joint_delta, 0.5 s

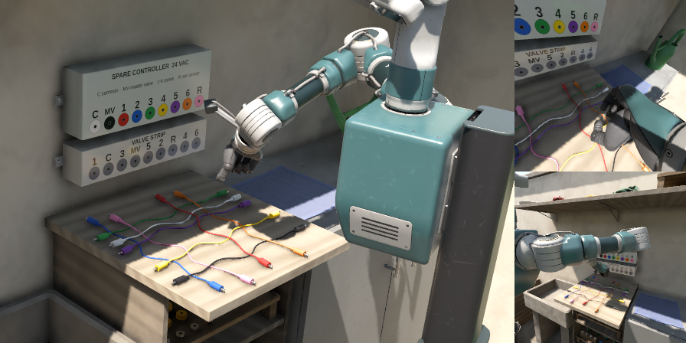R joints 102 55 -119 127 48 -93 157, 496 -235 137, 35 11 -93, 28 -96 0, 10, tips 17 29 107, 18 65 107, 6 43 74, -10 40 66, -21 39 60. Torso joints 729. Base. Camera -290 1286 864, 39 -84 -38, -89 -45 9

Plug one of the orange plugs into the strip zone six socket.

R441522524444453519502501t501499500i500500500m500500500r500500500l501499500 T499 B500500500
